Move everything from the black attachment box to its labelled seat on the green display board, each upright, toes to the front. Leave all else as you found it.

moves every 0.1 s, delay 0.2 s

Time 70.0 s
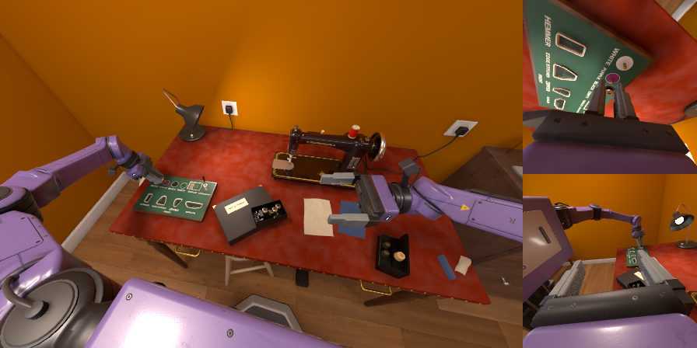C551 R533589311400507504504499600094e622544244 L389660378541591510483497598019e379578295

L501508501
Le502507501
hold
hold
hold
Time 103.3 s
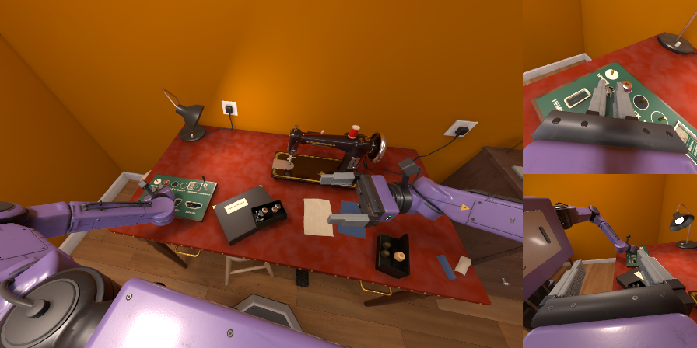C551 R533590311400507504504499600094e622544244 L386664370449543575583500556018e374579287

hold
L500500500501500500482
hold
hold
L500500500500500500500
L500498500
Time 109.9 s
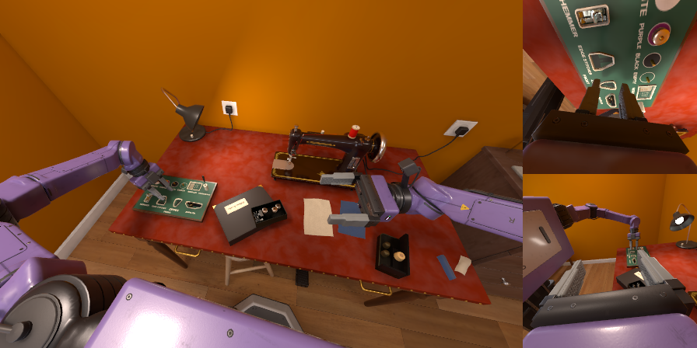C551 R533590311400507504504499600094e622544244 L409657356531594487553494585036e374574287

Re500500500 L586492485505530501500e516496528
L586492486506530501500
L585492486506529501500
L585492486506529501500
L585492486506529501500
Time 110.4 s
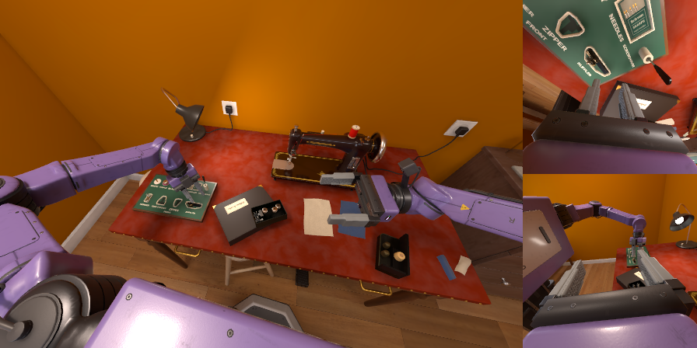C551 R533590311400507504504499600094e622544244 L442654351522596484582491557036e381572298

L586492486505529500500
L586492486506529500500
L586492486506529501500
L585492486506529501500
L585492487506529501500
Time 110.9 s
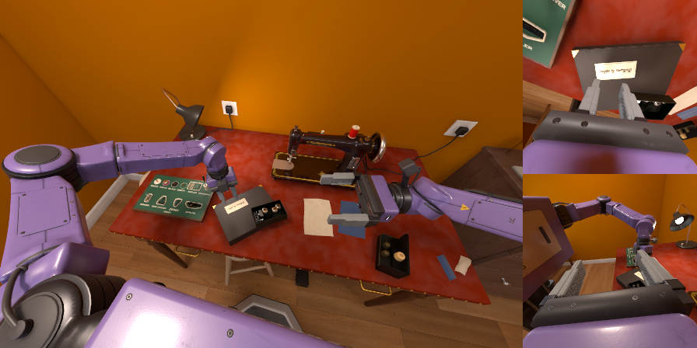C551 R533590311400507504504499600094e622544244 L475651345514598484597489521036e398569315

L582493488505528501500
L576496488505526501500
L557503490504519500500
L536509493503512499500
L517511497
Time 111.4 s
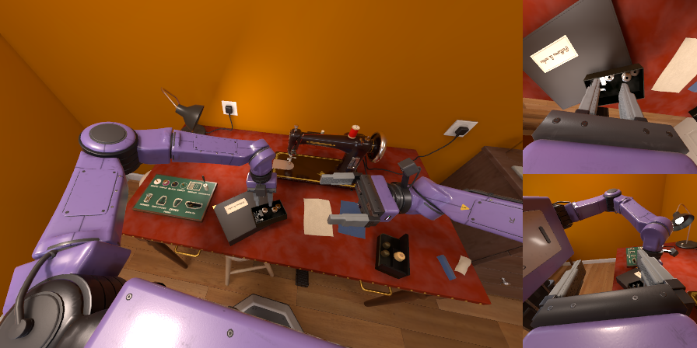C551 R533590311400507504504499600094e622544244 L505649341507599486598491484036e425566327

L506509499
hold
L500502500500500500500
hold
hold
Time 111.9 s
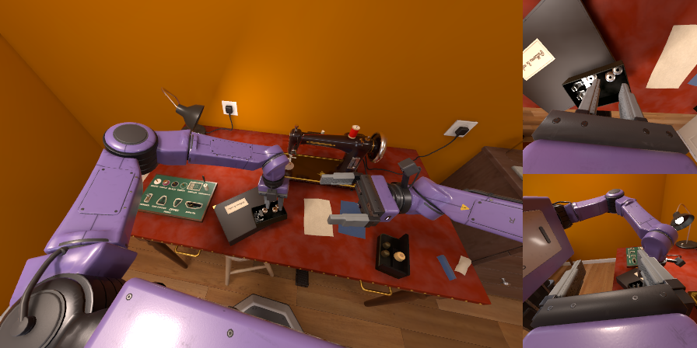C551 R533590311400507504504499600094e622544244 L510652340507599487597491480036e430568327

hold
hold
L499501500500500500491
L499503500
L499506500
L500507499
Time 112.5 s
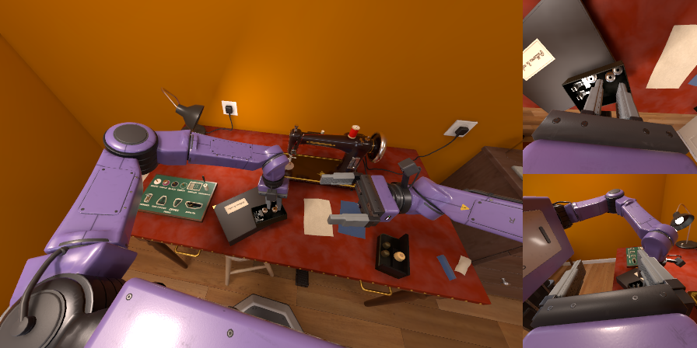C551 R533590311400507504504499600094e622544244 L510652340507599487597491480027e430568328

L500508499500499500500
L500508499
L500508499
L500508499
L500508499
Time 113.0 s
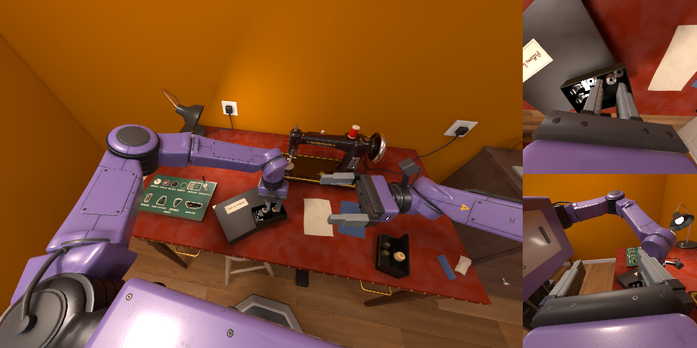C551 R533590311400507504504499600094e622544244 L509656340507599487598491480027e430570328

L501508499
L501507499
L501507499
L501507499
L500508499
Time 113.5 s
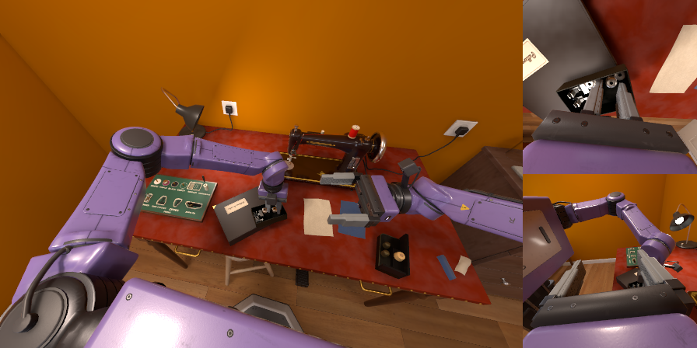C551 R533590311400507504504499600094e622544244 L510658339507599487598491480027e431571328

L500507499
hold
hold
hold
hold
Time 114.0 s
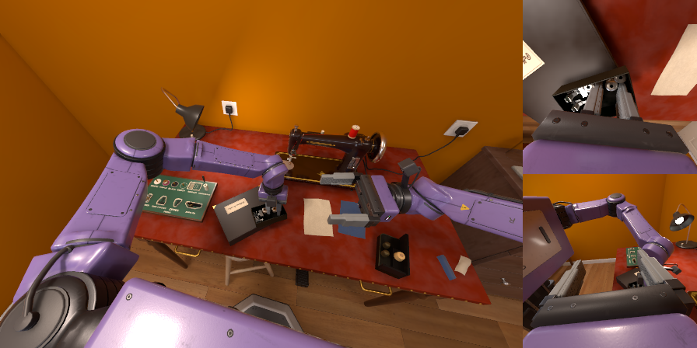C551 R533590311400507504504499600094e622544244 L510661339507599487598491480027e431573328

L500500500500500500486
hold
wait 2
L500498500500500500493
L500494500500500500504
L499487501
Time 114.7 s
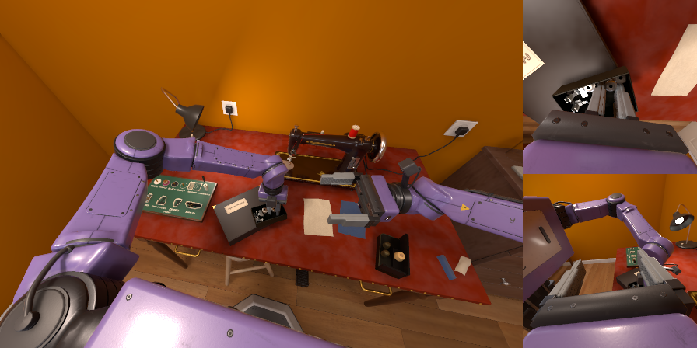C551 R533590311400507504504499600094e622544244 L510661339507599487598491480019e431573328

L498479503
L498476503
L499478503
L499485502
L499491501
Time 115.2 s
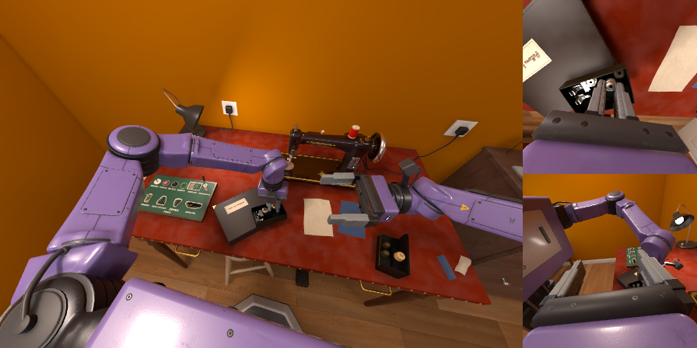C551 R533590311400507504504499600094e622544244 L509653340507599487598491480019e430569328

L499495501
hold
L500499500
hold
hold
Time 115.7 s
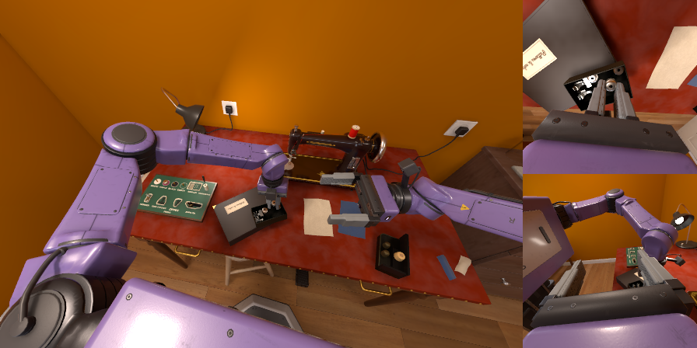C551 R533590311400507504504499600094e622544244 L509651340507599487598491480019e429568327

L488488503
L474477508501499501500
L452476515501497501500
L435485519501496501500
L423494522502495502500e441496479
L418498524502494502500
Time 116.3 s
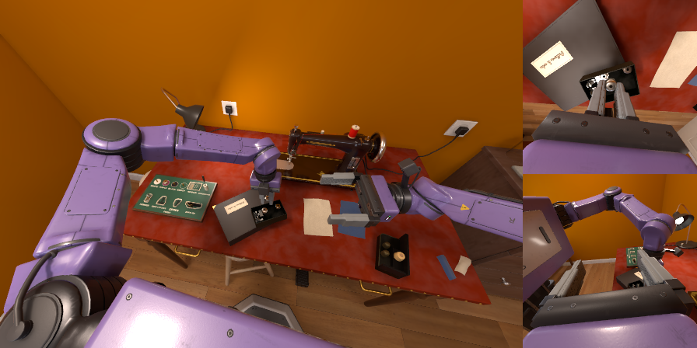C551 R533590311400507504504499600094e622544244 L498646344507599489598491482019e419564325

L416500524502494502500
L416500525502494502500
L416500524502494503500
L415500525502495503500
L415500525502495503500
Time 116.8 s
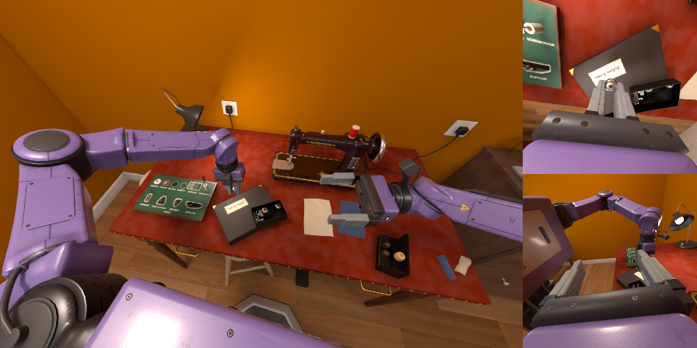C551 R533590311400507504504499600094e622544244 L463645354505600492599494491019e397564314

L415501525502495502500
L415501525502494502500
L415500525502494502500
L415500525502494503500
L415500525502494503500
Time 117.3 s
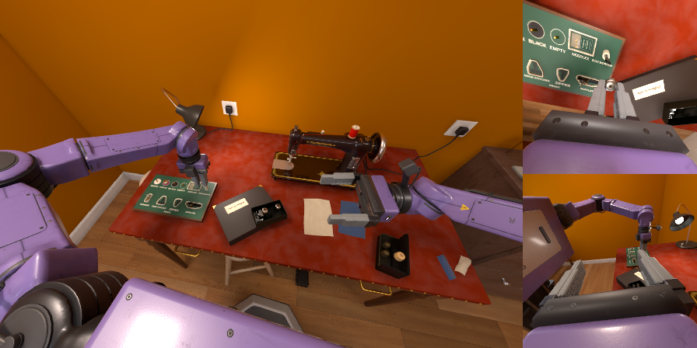C551 R533590311400507504504499600094e622544244 L434645363504600495600496497019e384566302

L415500525503494503500
L415500525503494502500
L415500525503495502500
L417503524502495502500
L428513521502495502500
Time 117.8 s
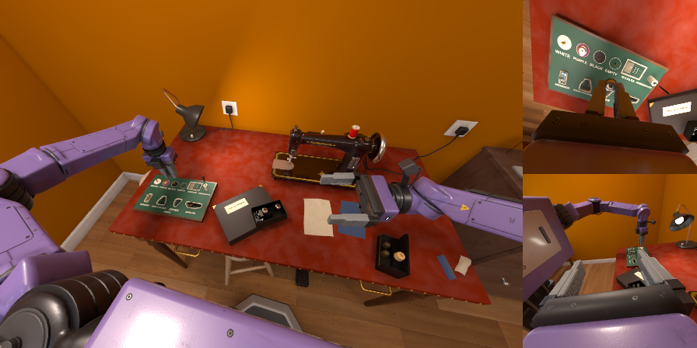C551 R533590311400507504504499600094e622544244 L402645372502600498600498505019e379568295

L443525517502496502500
L463536511
L480541506
L491538503
L497531502501500501500
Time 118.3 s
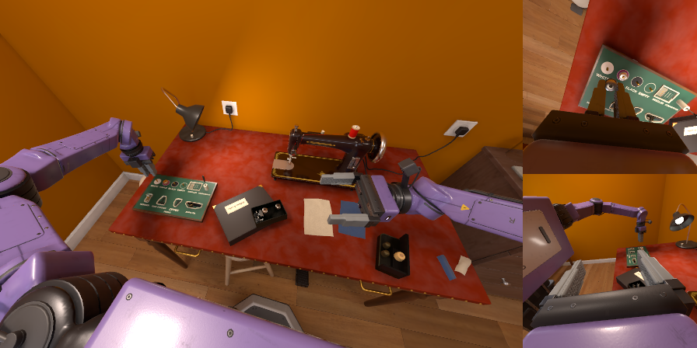C551 R533590311400507504504499600094e622544244 L381656378501600500600500509019e382570299

L499520501
L500512500
hold
hold
hold
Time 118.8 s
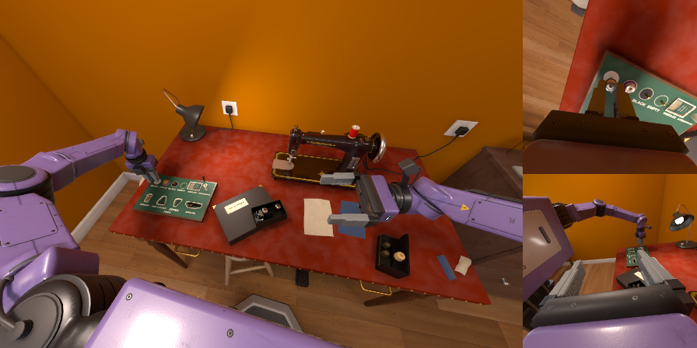C551 R533590311400507504504499600094e622544244 L380662378500600500600500509019e383572302

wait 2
L500501500
L501503501
L501505501
L501506501
L500506500
L500507500
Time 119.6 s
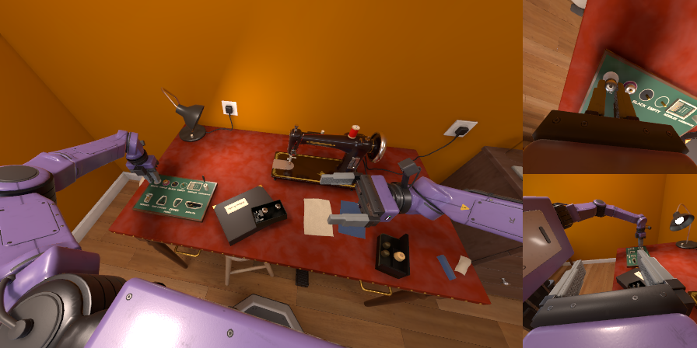C551 R533590311400507504504499600094e622544244 L381664379500600500600500509019e384573303

L500507500
L500508500
L500506500
L500505500
hold
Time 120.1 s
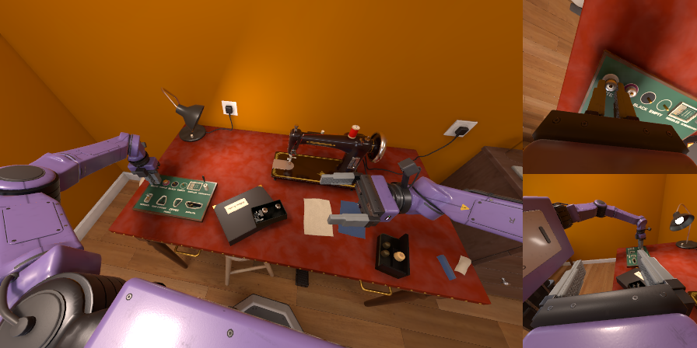C551 R533590311400507504504499600094e622544244 L381666379500600500600500509019e385574303

hold
hold
hold
L500500500500500500510
L500500500500500500507
